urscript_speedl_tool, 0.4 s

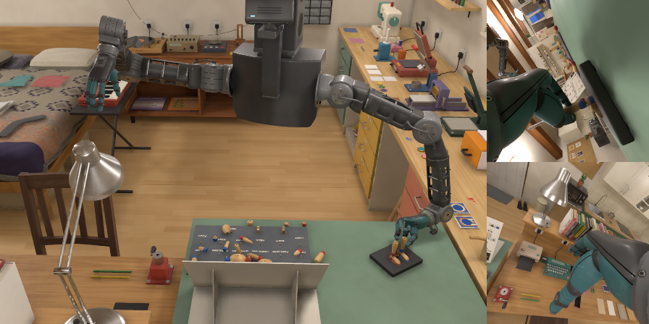R -425 576 1317, 0 100 0, -29 0 -96, 96, tips 15 -12 123, 21 106 124, 4 106 125, -13 107 122. L 580 1113 1254, -40 15 -90, 92 2 -40, 4, tips 15 -33 124, 15 -60 126, 7 -44 64, -10 -42 58. Base. Camera 1186, 0 52 85, 100 0 0

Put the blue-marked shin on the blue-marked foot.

speedl(in_tool([0.000, 0.000, 0.000, 0.00, 0.00, 0.00]), a=5) # right
rq_move(0) # right
set_thumb([0.000, 0.000, 0.000]) # right
set_index([0.000, 0.000, 0.000]) # right
set_middle([0.000, 0.000, 0.000]) # right
set_ring([0.000, 0.000, 0.000]) # right
speedl(in_tool([0.000, 0.000, 0.000, 0.00, 0.00, 0.00]), a=5) # left
rq_move(236) # left
set_thumb([-0.002, 0.026, 0.005]) # left
set_index([-0.005, -0.030, 0.006]) # left
set_middle([0.000, 0.000, 0.000]) # left
set_ring([0.000, 0.000, 0.000]) # left
set_base([0.000, 0.000, 0.000])
